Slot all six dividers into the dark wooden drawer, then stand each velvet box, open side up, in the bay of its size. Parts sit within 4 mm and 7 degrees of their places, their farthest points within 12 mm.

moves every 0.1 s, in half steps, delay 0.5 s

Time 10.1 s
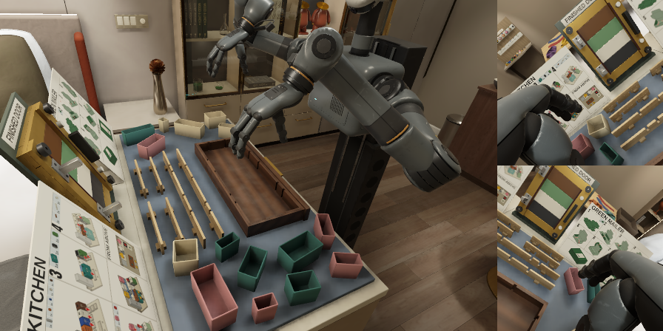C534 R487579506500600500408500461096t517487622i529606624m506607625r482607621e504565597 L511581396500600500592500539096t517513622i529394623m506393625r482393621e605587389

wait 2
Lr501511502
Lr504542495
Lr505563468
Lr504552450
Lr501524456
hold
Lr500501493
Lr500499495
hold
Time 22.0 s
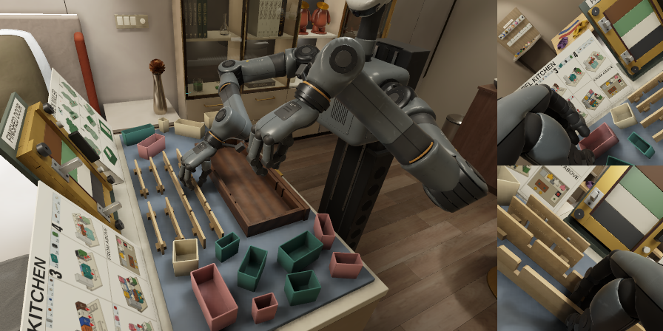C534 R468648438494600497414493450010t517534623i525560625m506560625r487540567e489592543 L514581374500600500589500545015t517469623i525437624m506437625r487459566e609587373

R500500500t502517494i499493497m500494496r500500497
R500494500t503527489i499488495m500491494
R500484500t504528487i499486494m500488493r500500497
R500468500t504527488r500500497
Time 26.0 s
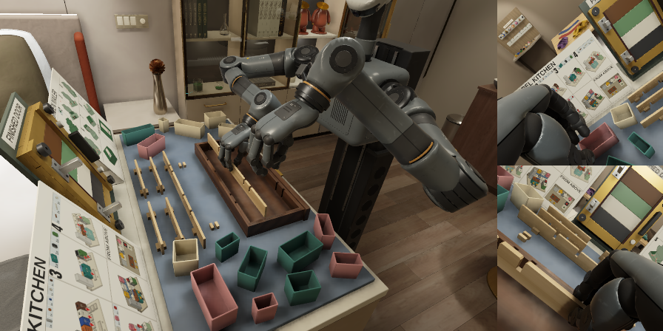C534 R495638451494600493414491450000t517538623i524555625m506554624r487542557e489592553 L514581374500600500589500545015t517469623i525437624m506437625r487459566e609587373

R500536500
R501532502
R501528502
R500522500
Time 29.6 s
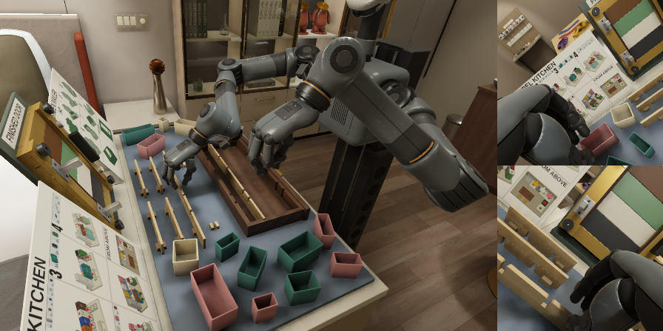C534 R457644432493600497414493450014t516531623i525562625m506562624r487540566e488590537 L514581374500600500589500545015t517469623i525437624m506437625r487459566e609587373

Rt502512496i500495498m500496497r500500499
R500500500t503523491i499489496m500492495r500500497
R500494500t504529487i499486494m500489493
R500482500m500488493r500500497
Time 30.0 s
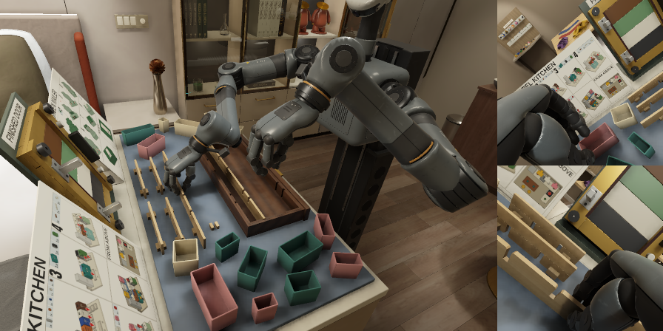C534 R457649432493600497414493450004t516536624i524556625m506556625r487540566e489593537 L514581374500600500589500545015t517469623i525437624m506437625r487459566e609587373

R500468500t504526488i499486494r500500497
R503458500e494474502
R503450500r500500497
R500446500
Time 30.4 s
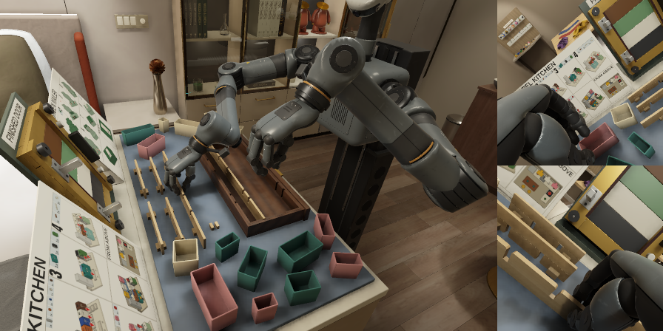C534 R457649432493600497414493450001t517537623i524555624m506554624r487540565e489593537 L514581374500600500589500545015t517469623i525437624m506437625r487459566e609587373

R500454500i499485494r500501497
R500464500
R501482502
Rt503526489r500501499
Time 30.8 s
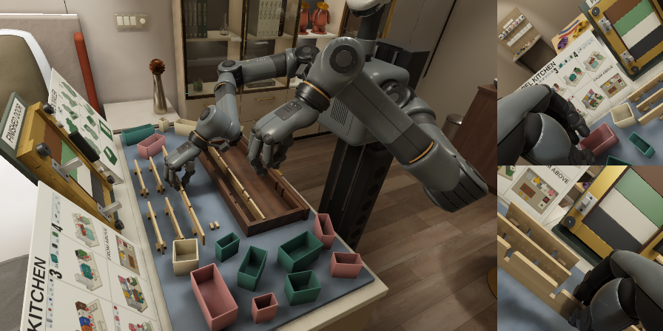C534 R457644432493600497414492450000t517538623i524555624m506554624r487540561e488590537 L514581374500600500589500545015t517469623i525437624m506437625r487459566e609587373

hold
hold
R504498502500494500500r500501499
R510498503500486500500
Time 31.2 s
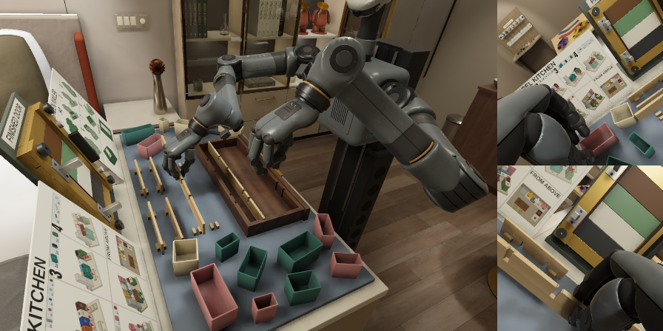C534 R457634432493600497414492450000t517538623i524555625m506554624r487541558e487586538 L514581374500600500589500545015t517469623i525437624m506437625r487459566e609587373

R516498508500478500500
R521498512500470500500
R524496513499464498500
R524494513499462498500e499484537
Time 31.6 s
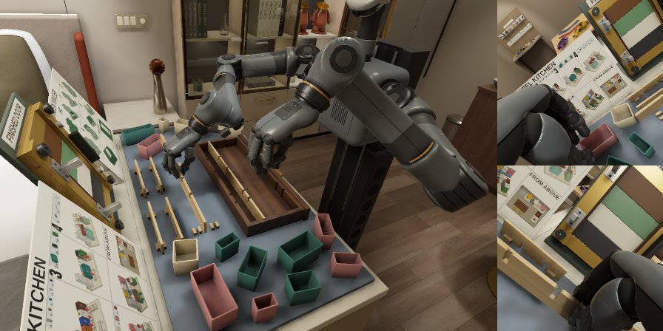C534 R457633432493600497414493450000t516538623i524555625m506554624r487542557e487585538 L514581374500600500589500545015t517469623i525437624m506437625r487459566e609587373

R524494513500462500500
R525496514500462500500
R526496513499464498500
R524494513499464498500
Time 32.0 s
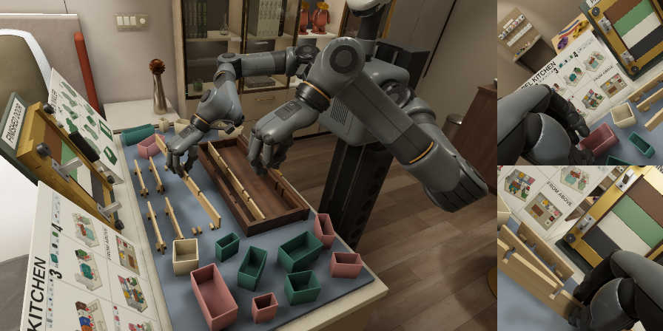C534 R460633434493600496422492437000t516538623i524555625m506554624r486543556e487585543 L514581374500600500589500545015t517469623i525437624m506437625r487459566e609587373

R524496513500462500500
R524496513500462500500
R525494511500462500500 L500500500
R525494511500462500500
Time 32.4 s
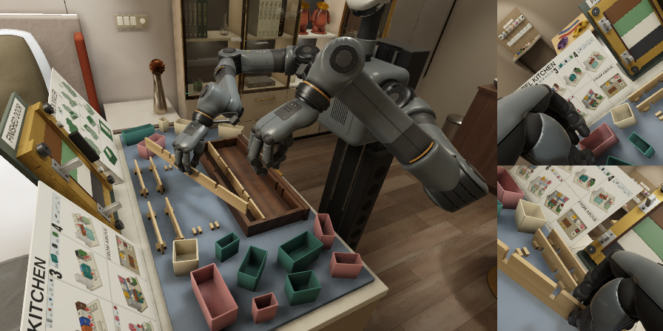C534 R465632436495600494443492418000t516538623i524555625m506554624r486543556e487582550 L514581374500600500589500545015t517469623i525437624m506437625r487459566e609587373

R524494513500464500500e500480507
R524496513500464497500e501482509
R524496513500462497500e501488504
R525494511500462500500
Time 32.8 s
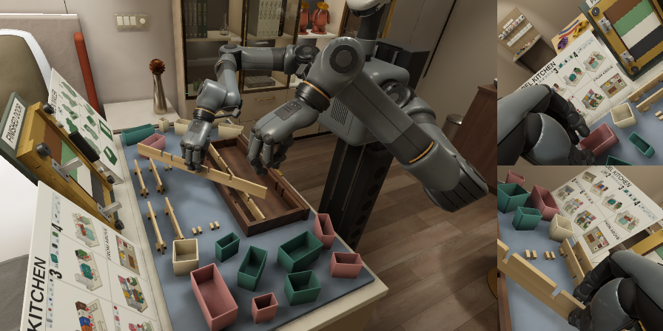C534 R470631439497600493468492406000t516538623i524555625m506554624r486543556e488580555 L514581374500600500589500545015t517469623i525437624m506437625r487459566e609587373

R525496511500462500500
R525496511500462500500
R524496513500462500500
R524496513500462500500
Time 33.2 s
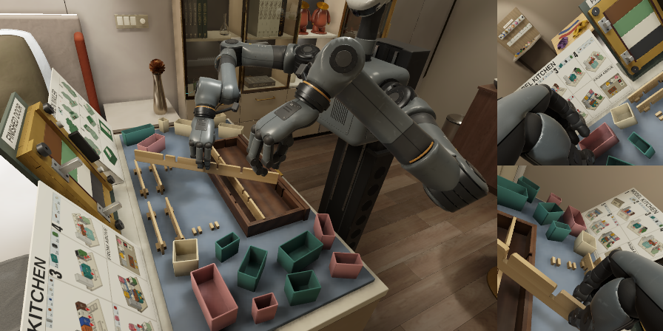C534 R476630442500600492495492400000t516538623i524555625m506554624r486543556e488576558 L514581374500600500589500545015t517469623i525437624m506437625r487459566e609587373

R524496513502462499500
R523496511502462499500
R521498509500462500500
R521498509500462500500
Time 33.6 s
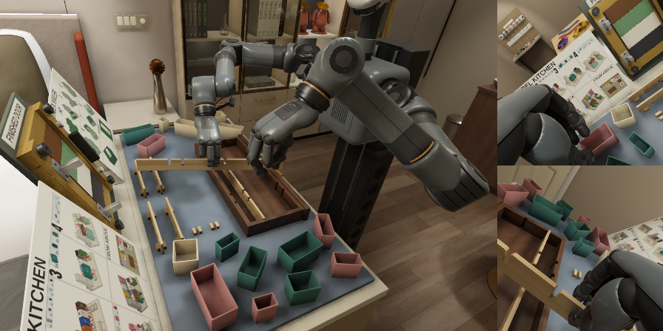C534 R481629444502600492523492403000t516538623i524555625m506554624r486543556e488576558 L514581374500600500589500545015t517469623i525437624m506437625r487459566e610586373

R520498510500462500500e497504478
R520498510500462500500e496500473
R520500508502462499500
R519500509503464500500
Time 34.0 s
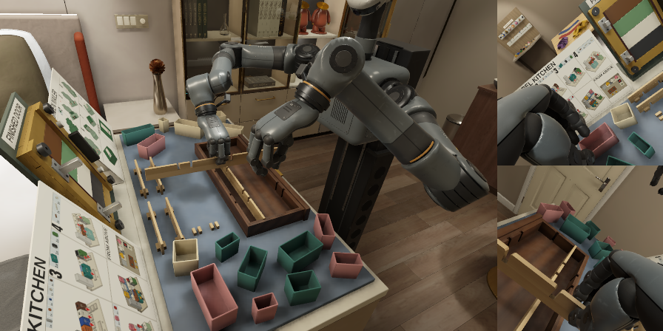C534 R486629447504600493549492413000t516538623i524555625m506554624r486543556e488578556 L514581374500600500589500545015t517469623i525437624m506437625r487459566e610586373

R519498509501464502500
R520498510500462500500
R519500509500462500500
R519500509500462500500
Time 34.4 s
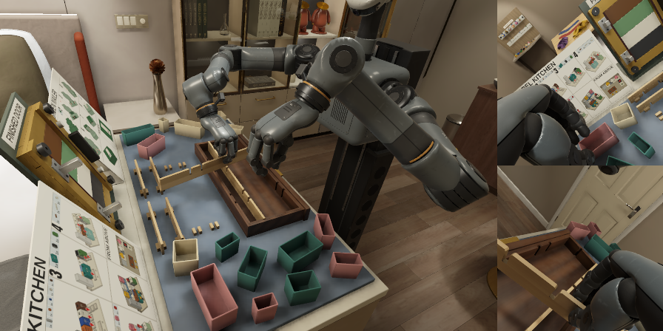C534 R491628449506600494572492431000t516538623i524555625m506554624r486543556e487580552 L514581374500600500589500545015t517469623i525437624m506437625r487459566e609587373

R519500509502462499500
R521500509502462499500e499494471
R521500509501464502500
R520498510501464502500
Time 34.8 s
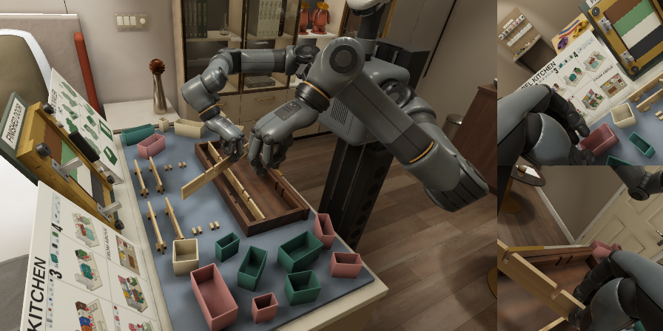C534 R495628451507600497588492454000t516538623i524555625m506554624r486543556e487581546 L514581374500600500589500545015t517469623i525437624m506437625r487459566e609587373

R520498510502462499500
R520500508502462499500
R520500508500462500500
R519500509501462502500
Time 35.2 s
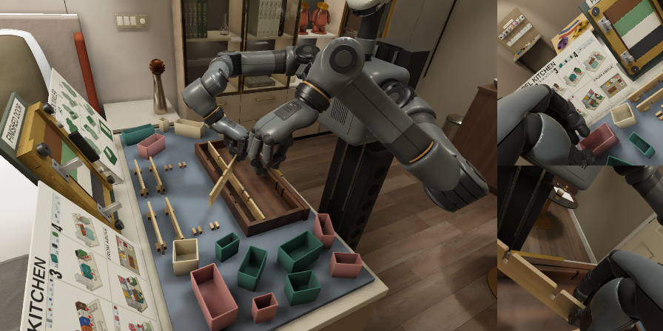C534 R499629453509600499598491480000t516538623i524555625m506554624r486543556e487582540 L514581374500600500589500545015t517469623i525437624m506437625r487459566e609587373

R520500510501464502500
R521502509500464500500e503490476
R519512509500464500500e503482476
R516520508500468500500t504526488i499484493m500489494e502482479
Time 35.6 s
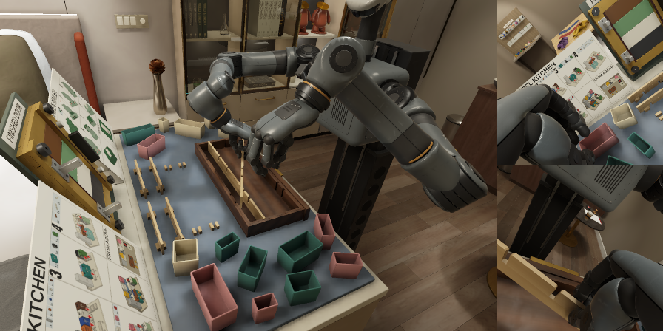C534 R503629455508600502599492508000t516538623i524555625m506554624r486543556e487582534 L514581374500600500589500545015t517469623i525437624m506437625r487459566e609587373

R511530505502480499500e502496486
R504532502
R500522500501498502500
hold
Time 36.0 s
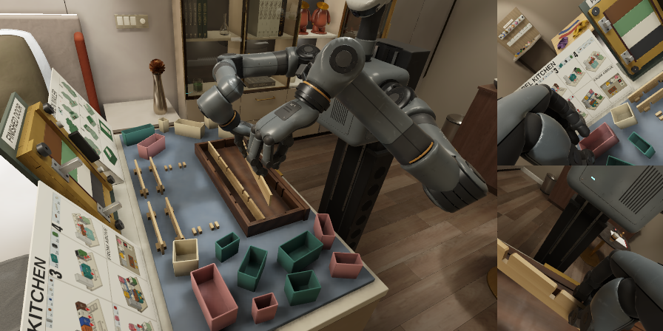C534 R508629457507600504593492535000t516538623i524555625m506554624r486543556e488581529 L514581374500600500589500545015t517469623i525437624m506437625r487459566e609587373

hold
hold
hold
R501504502497504500500
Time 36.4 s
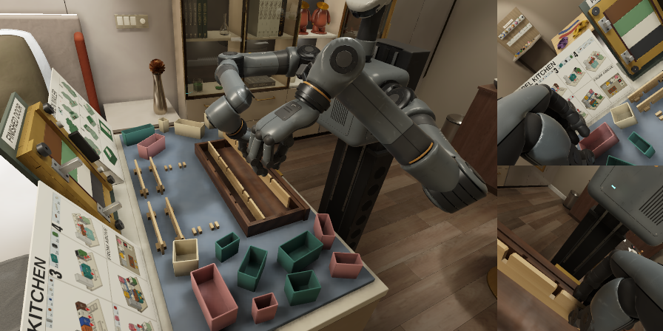C534 R510634458507600506586491550000t516538623i524555625m506555624r486543556e488580526 L514581374500600500589500545015t517469623i525437624m506437625r487459566e609587373

R501508502494506499500
R501510502
R500510500
R500510503
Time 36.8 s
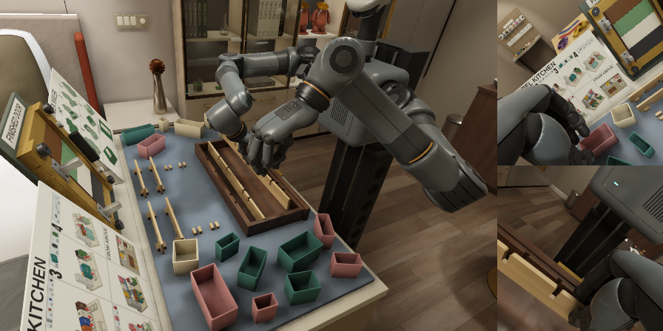C534 R510636458506600506586492550000t516538623i524555625m506555624r486543556e489581526 L514581374500600500589500545015t517469623i525437624m506437625r487459566e609587373

R498508504
R498510504503500500500
R500516503
R500524500501500502500
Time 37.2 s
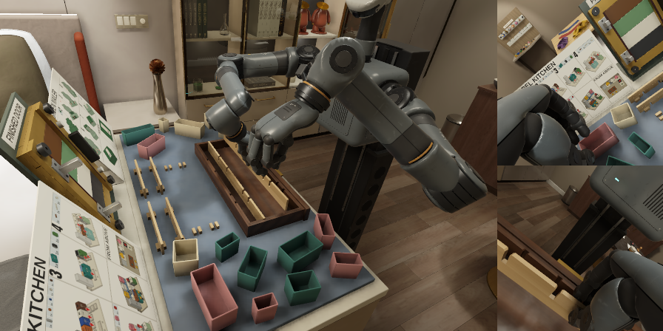C534 R510637458506600503587493548000t516538623i524555625m506555624r486543556e488582528 L514581374500600500589500545015t517469623i525437624m506437625r487459566e609587373

R502532499501500502500
R500534500
R500534500
R500526500
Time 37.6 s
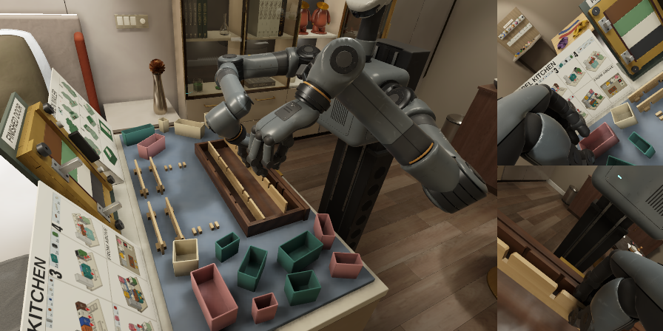C534 R510639458506600504587493548000t516538623i524555625m506555624r486543556e488583528 L514581374500600500589500545015t517469623i525437624m506437625r487459566e609587373

R500518500
R500510500
hold
R500510500
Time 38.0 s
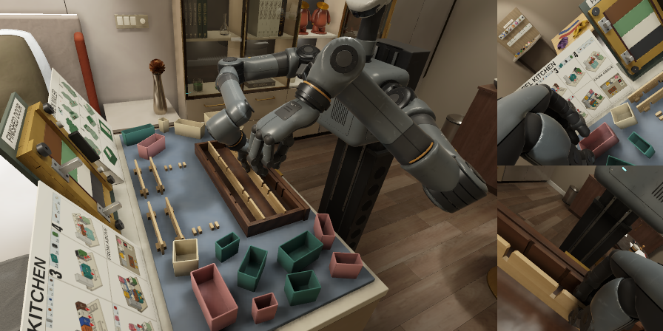C534 R510644458505600505588493548000t516538623i524555625m506555624r486543556e489585527 L514581374499600500589501545015t517469623i525437624m506437625r487459566e609587373

hold
Rt503519492i499488495m500491496
R500506500t501507498i500496499m500497499
R500502500t500499500i500501500m500501500
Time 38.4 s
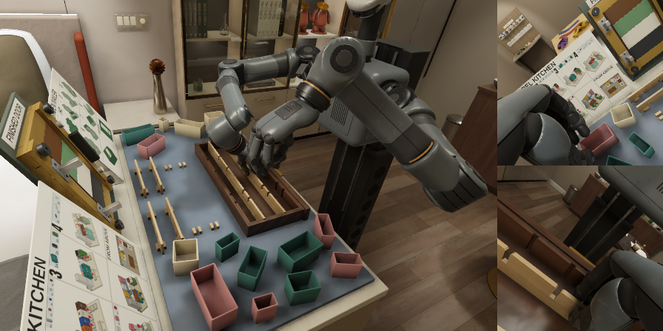C534 R510647458505600505588493548000t516538623i524555625m506555624r486543556e489587526 L514581374499600500589501545015t517469623i525437624m506437625r487459566e609587373

R500498500t500499500
R500494500t500499500i500502500m500502500 L500500500
R500480500t500498500i500502500m500502500
R500468500t500497500i500504500m500504500e497476500
R501462502e497476502
R500464500500502500500r500499503e498484504
R492470499500510500500t501498500i500503500m500503500r500498506e497488510
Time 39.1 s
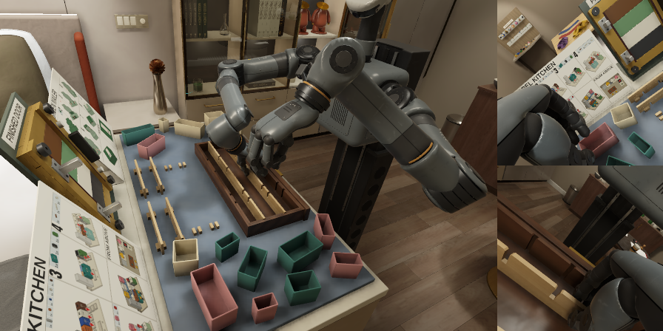C534 R510647458506600505587493548004t516536623i524557625m506556624r486543556e489587526 L514581374500600500589500545015t517469623i525437624m506437625r487459566e609587373

R482474498500520500500t501498500r500497507e496488518 L498500501
R473484500500530500500r500499506e495492523 L498500501
R470492499500536500500r500500504e495496528
R467498499499538498500r500500503e496500532
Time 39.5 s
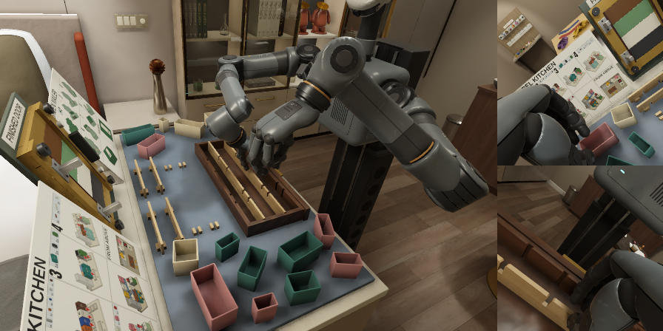C534 R510641459505600505588493548011t516533623i525561625m506560624r486543556e489583527 L514581374500600500589500545015t517469623i525437624m506437625r487459566e609587373

R467500499499538498500r500500502e496500530
R467500499500538500500e497498534
R467500499500538500500e498498531
R467500499498538501500
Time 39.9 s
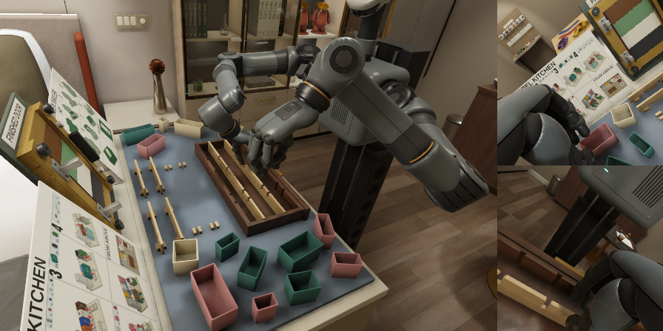C534 R506636458506600504595493532015t517531623i525563625m506563624r487540564e488581530 L514581374499600500589500545015t517469623i525437624m506437625r487459566e609587373

R467498499498538501500
R467498499498538501500
R467500499500538500500
R468500500500538500500
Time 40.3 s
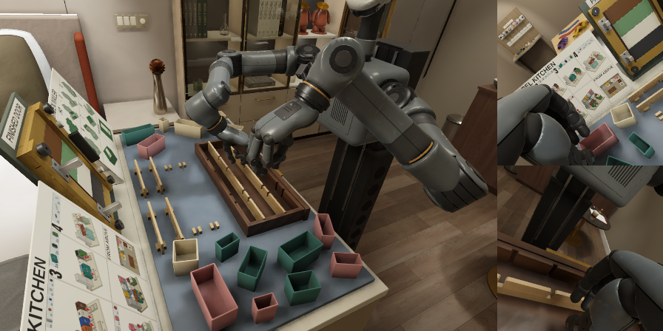C534 R499636458507600502600493504015t517531623i525563625m506563624r487540567e487581536 L514581374499600500589500545015t517469623i525437624m506437625r487459566e609587373

R467500499500538500500
R469500498498538501500e502490530
R467500499498538501500
R468500500500538500500
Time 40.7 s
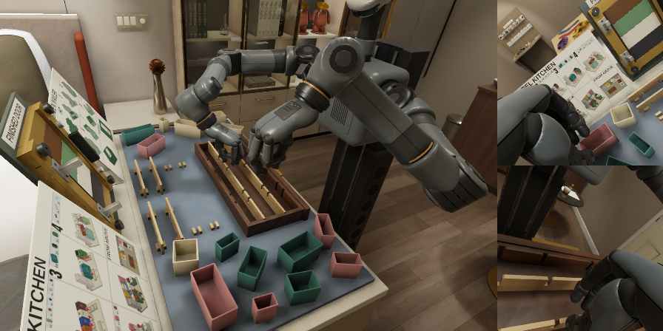C534 R491636457507600500597493475015t517531623i525563625m506563624r487540567e487581543 L514581374500600500589500545015t517469623i525437624m506437625r487459566e609587373

R468500500500538500500
R467500499500538500500
R469500498498538501500
R469500498500538503500
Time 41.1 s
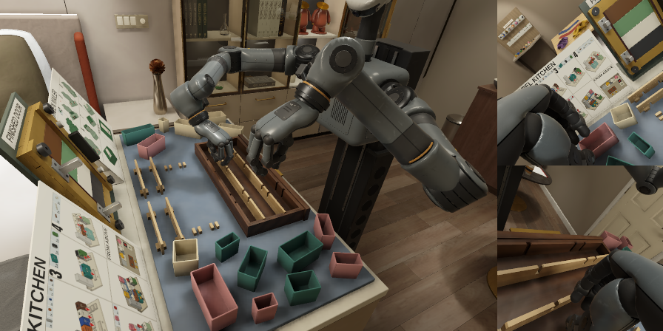C534 R485636457506600498586494449015t517531623i525563625m506563624r487540567e487580549 L514581374500600500589500545015t517469623i525437624m506437625r487459566e609587373

R467498499501538502500e503482522
R467498499500538500500
R467500499500538500500
R469502498500538500500
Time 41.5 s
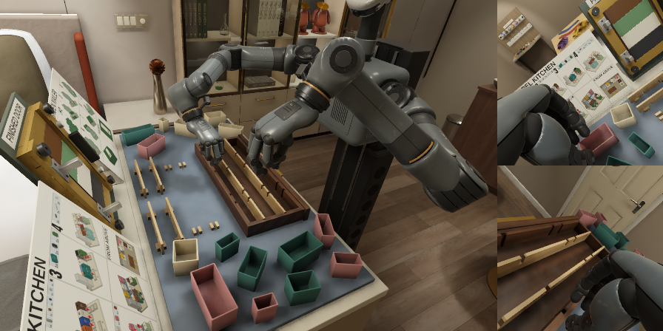C534 R477636457505600496568494427015t517531623i525563625m506563624r487540567e488579554 L514581374500600500589500545015t517469623i525437624m506437625r487459566e609587373

R467500499500538500500
R467498499498538501500
R468500500500538503500
R469500498501538502500
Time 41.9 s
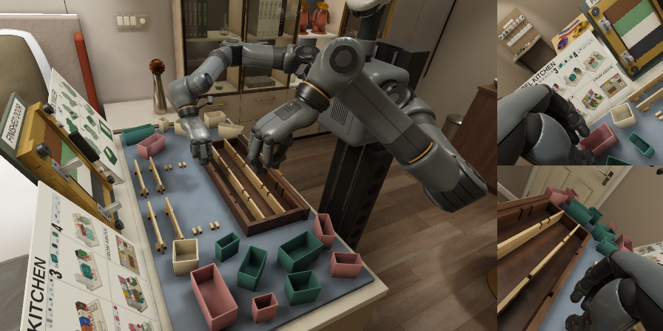C534 R470636456503600496544495411015t517531623i525563625m506563624r487540567e488576559 L514581374500600500589500545015t517469623i525437624m506437625r487459566e609587373

R469500498500538500500
R467500499500540500500
R467500499500538500500e501484502
R469498498500538500500
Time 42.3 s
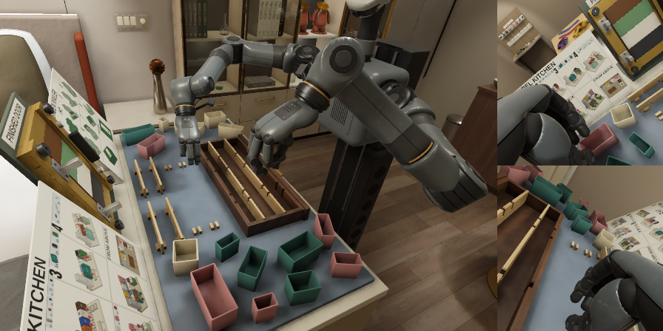C534 R463636456502600495517495402015t517531623i525563625m506563624r487540567e489574562 L514581374500600500589500545015t517469623i525437624m506437625r487459566e609587373

R467500499501538502500
R469500498501538502500
R467500499500540500500
R467500499500540500500
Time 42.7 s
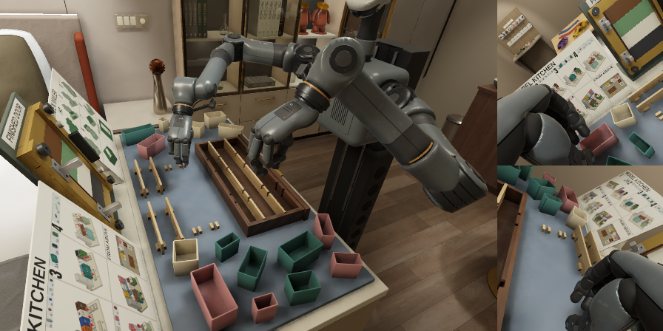C534 R456636455500600495488495401015t517531623i525563625m506563624r487540567e490572563 L514581374500600500589500545015t517469623i525437624m506437625r487459566e609587373

R467500499500538500500
R467500499500538500500
R469500498500538500500
R469500498500538500500
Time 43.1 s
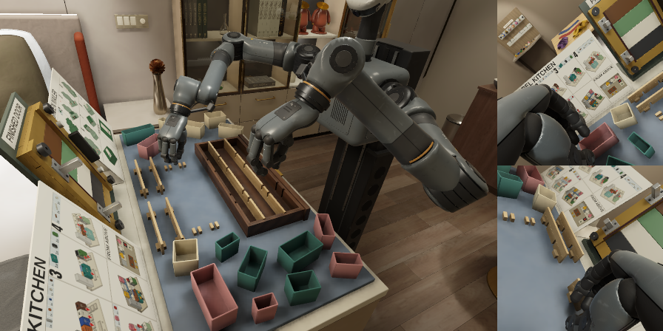C534 R449636455498600496461496408015t517531623i525563625m506563624r487540567e489571562 L514581374500600500589500545015t517469623i525437624m506437625r487459566e609587373

R466500497500538500500
R469506498500536500500
R473512497501534502500
R480518500501524502500
